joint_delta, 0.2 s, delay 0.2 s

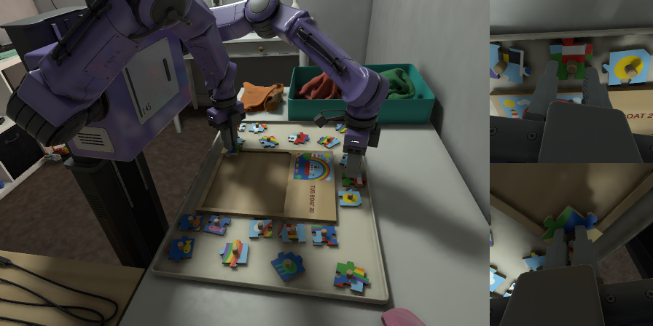R joints 131 -13 61 114 -43 -52 149, 265 89 55, 0 0 -100, -56 -83 0, 11. L joints 104 1 48 56 -29 -79 55, 608 40 47, 0 0 -100, -13 -99 1, 30. Torso joints 663. Base. Camera 575 -615 534, -29 76 -58, 95 29 -10

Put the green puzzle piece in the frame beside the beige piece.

R491484483498480524497496 L481492493486494514492500 B500500500
